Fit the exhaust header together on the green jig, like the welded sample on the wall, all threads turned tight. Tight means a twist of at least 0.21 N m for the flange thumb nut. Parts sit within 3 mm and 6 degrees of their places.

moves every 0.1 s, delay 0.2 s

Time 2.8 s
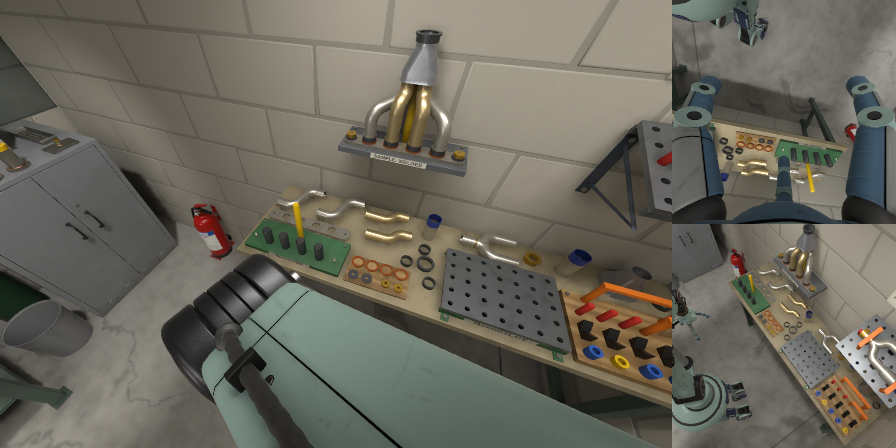C548 R486607264501600500419500559142t500418647i571541647m429541647e546510213 E537548

hold
E500493
E500475
E500447
E500417
E487402
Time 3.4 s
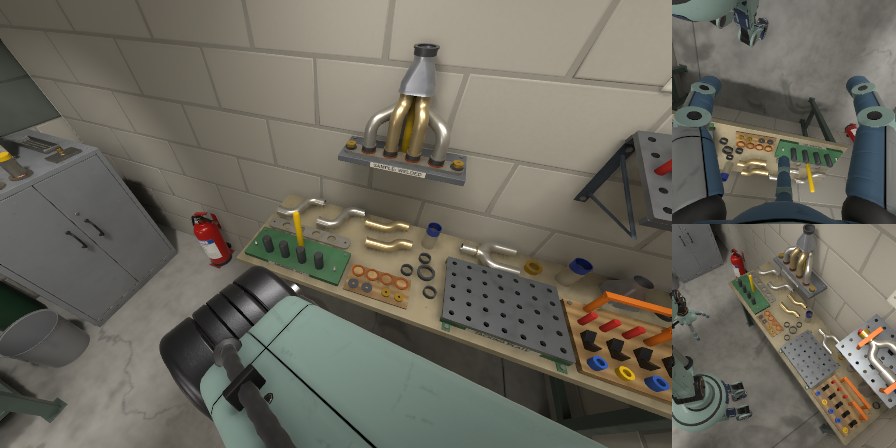C543 R486609263501600500419500559142t500418647i571541647m429541647e546511212 E537543

E436429
E386462
E352487
E340496
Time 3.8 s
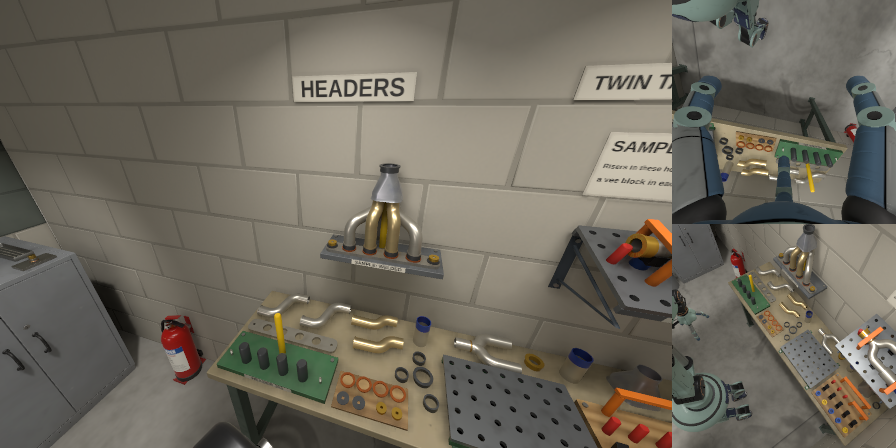C524 R479617258500600500409500541142t500418647i571541647m429541647e549519221 E524524

E355511
E407550
E453578
E484582
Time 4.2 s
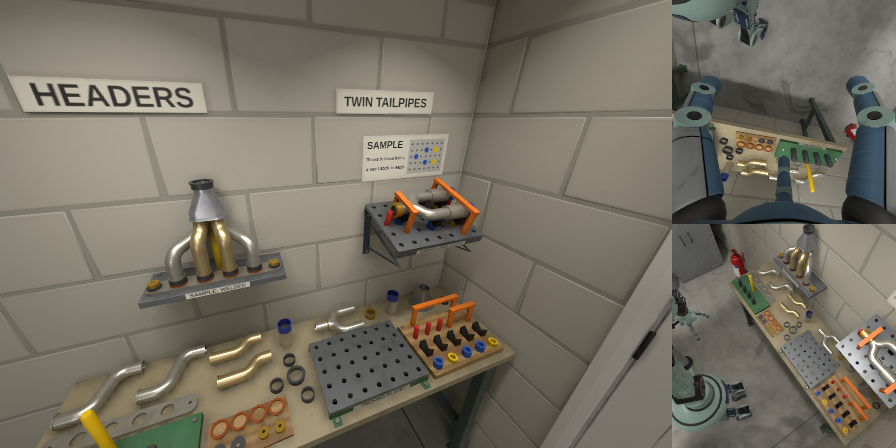C527 R465616239500600500402500480142t500418647i571541647m429541647e543518250 E489527

E495562
hold
hold
hold
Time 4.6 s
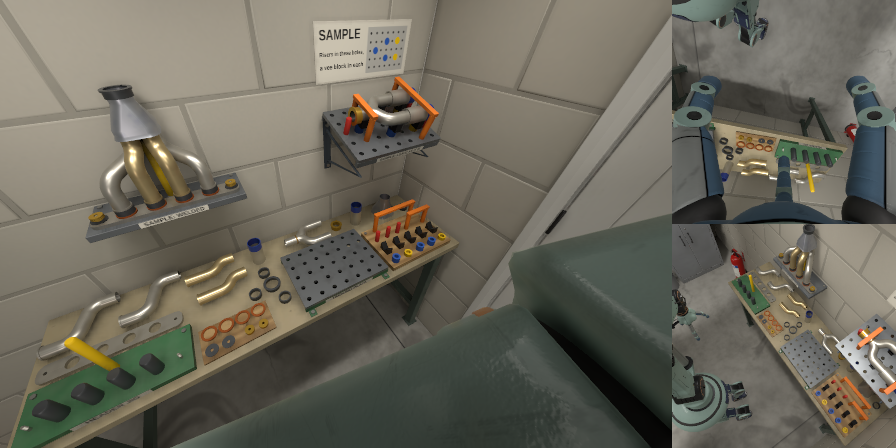C544 R464609239500600500403500475142t500418647i571541647m429541647e542511254 E486544

hold
hold
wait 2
R500501508500499500500t500509500i492495500m508495500
R500502518500497499500t500512500i490494500m510494500
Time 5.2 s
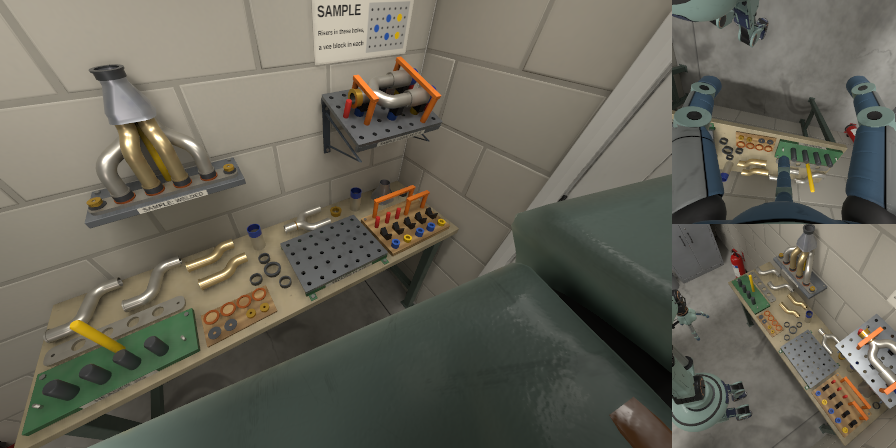C545 R464609239500600500403500475142t500418647i571541647m429541647e542511254 E486545

R500503532500495499500t500511500i491495500m509495500
R500504544500493498500t500508499i491495499m509495499
R497503552501490498500t500506500i491495500m509495500
R493500554501488498500t500505500i491495500m509495500
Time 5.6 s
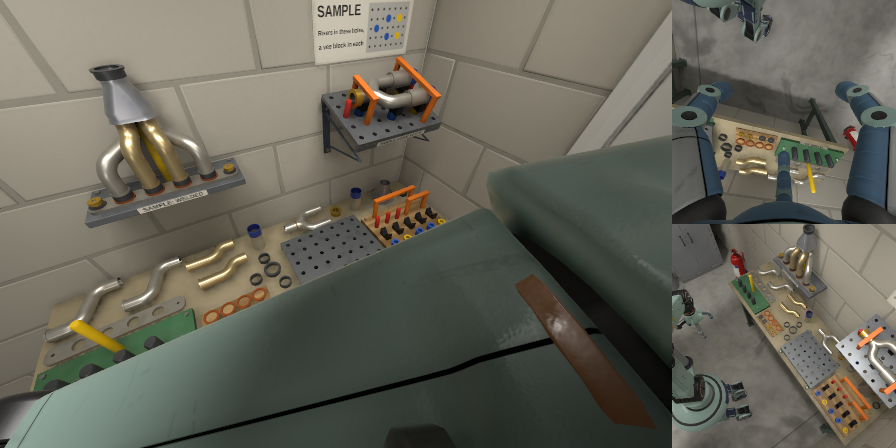C545 R464610252502600500405502468120t500432647i559534647m441534647e542511255 E486545

R490498555500487499500t500506500i490494500m510494500
R489497554500487499500t500507500i490494500m510494500
R489495554500486499500t500508500i490494500m510494500
R488494555500484499500t500508500i490494500m510494500
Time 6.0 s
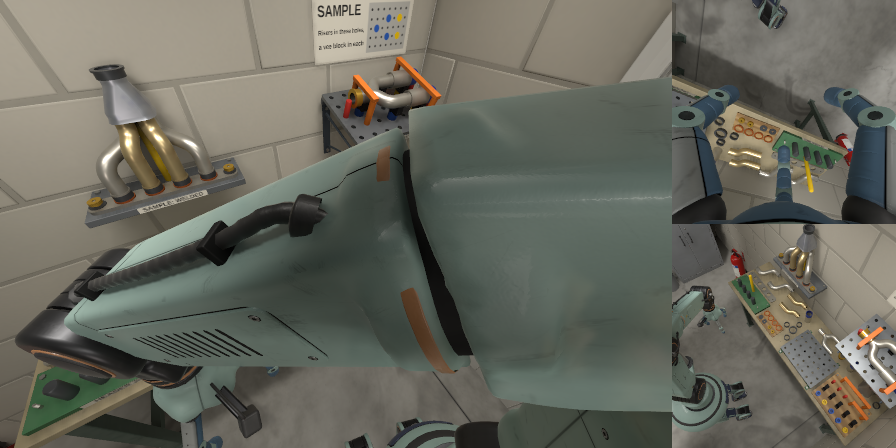C545 R461609276504600499413503451096t500440647i547527647m453527647e536512258 E486545

R487494554500482500500t500508500i491495500m509495500
R487494553500481500500t500508500i496498500m504498500
R486494553500479500500t500508500i497499500m503499500
R484494552500477501500t500502500i495497499m505497499
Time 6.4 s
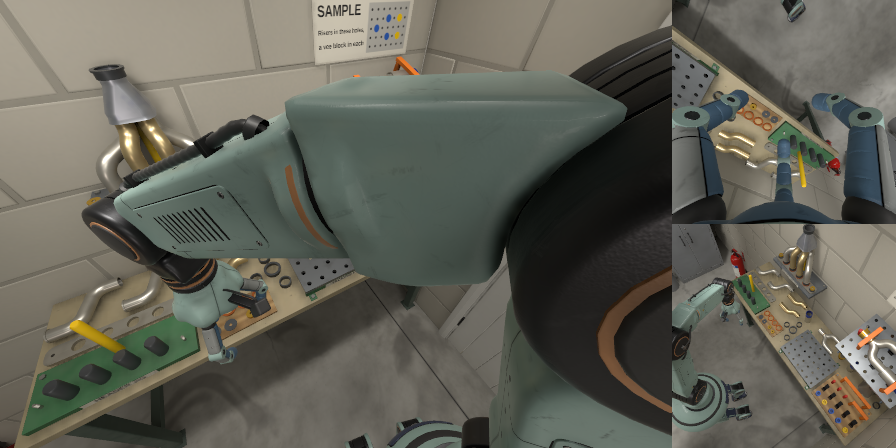C545 R455607300505600499429503429074t500450647i537521647m463521647e526516266 E486545

R482494552500475501500t500512498i481489495m519489495
R479494551500472502500t500505500i500500499m500500499
R476494549500469502500t500501500i504502501m496502501
R473495546500466502500t500499501i509505502m491505502
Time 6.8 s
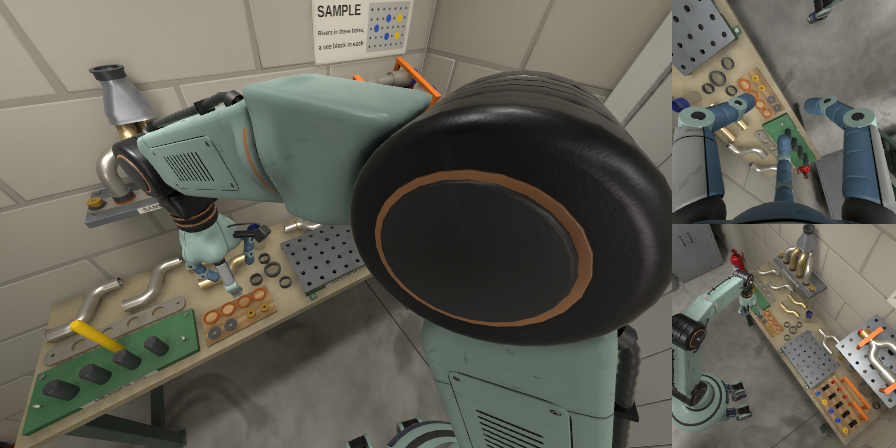C545 R447604322504600499460501408051t500460646i526515644m474515644e516523276 E486545

R471497540501465503500
R472498531501468503500
R478499519501476502500
R485500510500484502500
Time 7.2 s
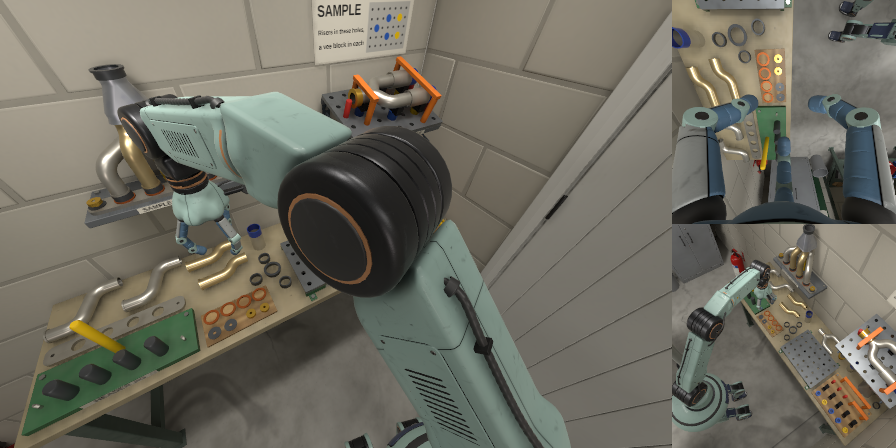C545 R435602340501600500510499400064t500459647i534520646m466520646e503536287 E486545

R493500504500492501500
hold
hold
hold
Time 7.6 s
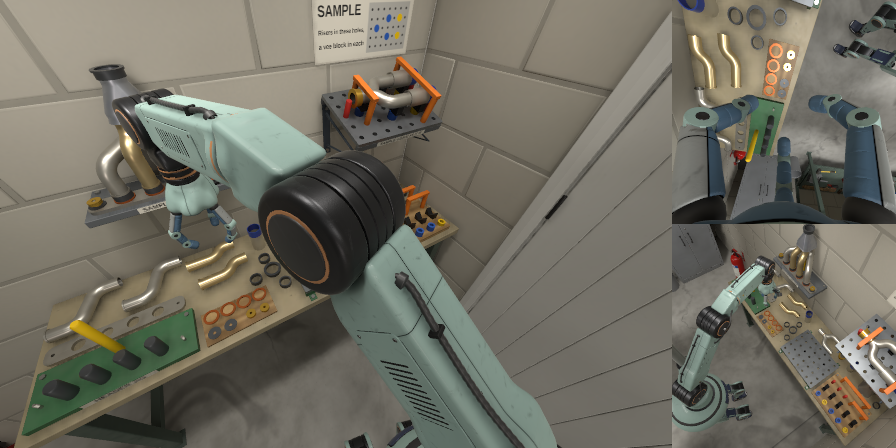C545 R431602343500600500524499403065t500459647i535520646m465520646e500540290 E486545

B502502501
B504506503
B507511506
B510516508
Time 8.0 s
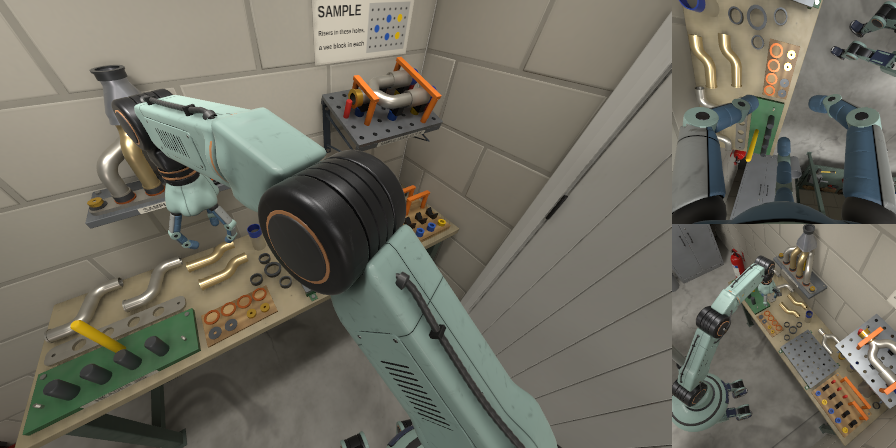C545 R431602343500600500524500403065t500459647i535520646m465520646e499540290 E486545

B513520510
B515523512
B517526515
B519529516
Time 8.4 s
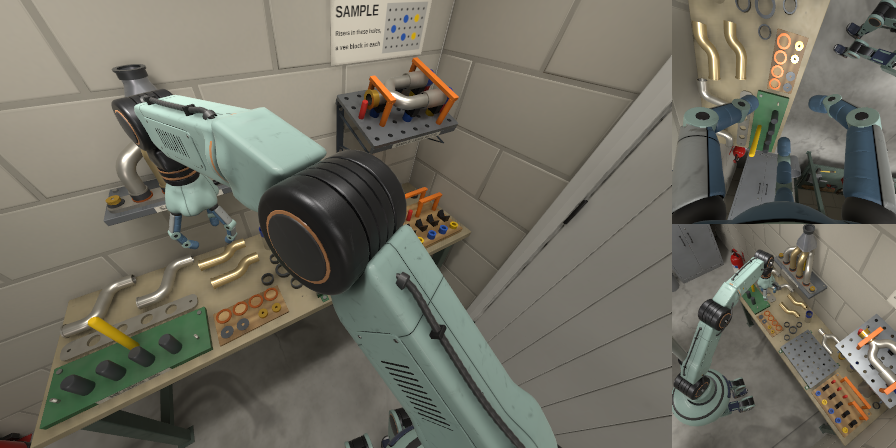C545 R431602342500600500524500403065t500459647i535520646m465520646e500540290 E486545

B521533517
B522535518
B523537519
B523537520
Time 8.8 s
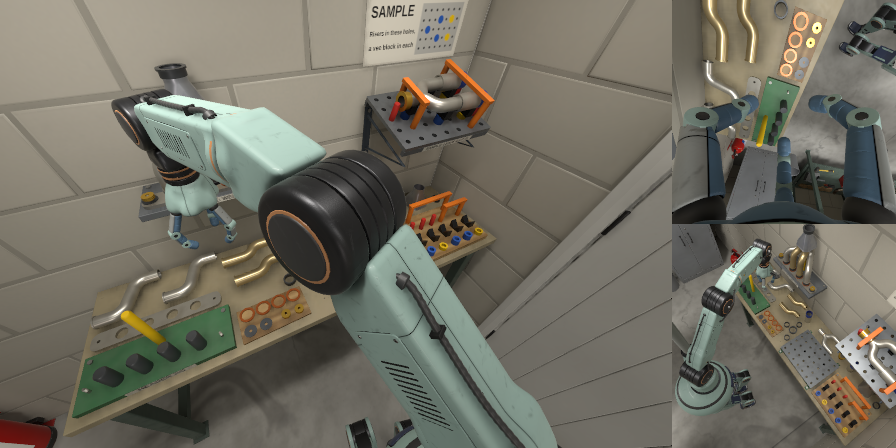C545 R431602342500600500524500403065t500459647i535520646m465520646e500540289 E486545

B524538520
B524537520
B523537519
B523536519
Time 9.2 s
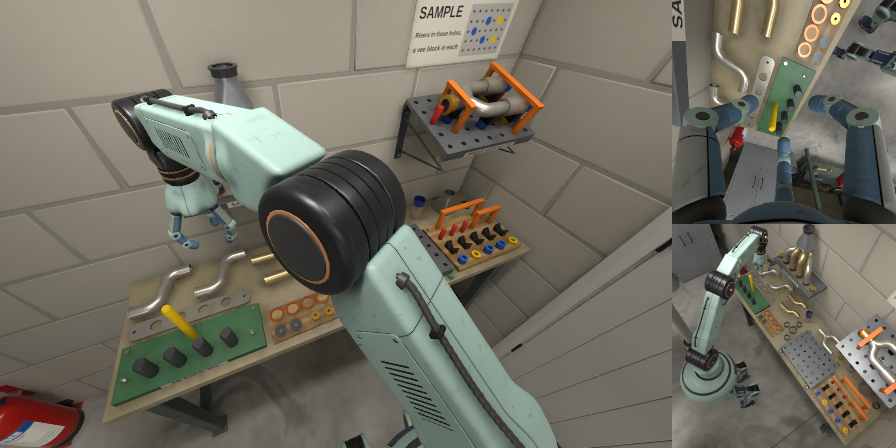C545 R431602342500600500524500403065t500459647i535520646m465520646e500540289 E486545

B522535518
B520532517
B518529515
B516525514
